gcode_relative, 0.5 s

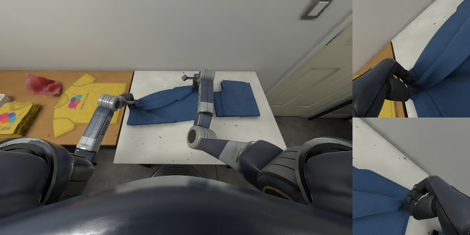R 642 -128 854, 0 0 -100, 100 0 0, 0, tips 18 41 123, 22 55 124, 7 51 127, -13 48 121, -28 49 109. L 498 275 843, 0 0 -100, -100 1 0, 2, tips 16 -37 125, 20 -54 126, 5 -53 126, -13 -48 122, -28 -49 110. Base. Head 0 63. Camera 97 1 1474, 45 0 -89, 0 -100 0

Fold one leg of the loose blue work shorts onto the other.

T1 G91 G1 X1.0 Y-0.9 Z-13.5
T2 G91 G1 X-3.0 Y-0.9 Z-7.0 A0.0 B0.0 C0.0 S0.0
